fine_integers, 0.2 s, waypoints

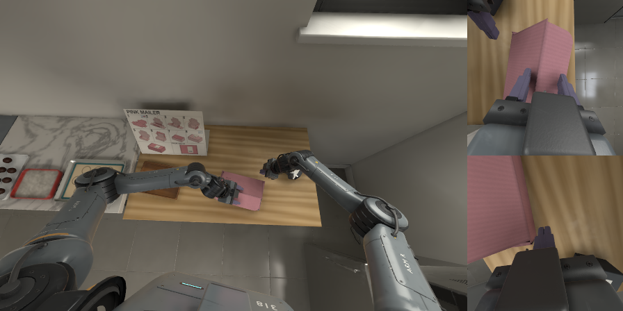R 485 -97 107, 2 35 -94, 100 -4 0, 1. L 322 11 184, 6 -50 -86, -100 4 -9, 56. Base. Head 12 69. Camera 215 12 974, 36 8 -93, 21 -98 0
48493,-9693,10657,-20724,-19885,-3781,76,32189,1074,18415,18963,-20151,6001,5626,0,0,0,2085,11987

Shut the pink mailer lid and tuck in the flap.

47754,-4350,8188,-20725,-19958,-3703,538,32053,1079,18362,18959,-20149,5991,5619,-16,12,2,2106,11987
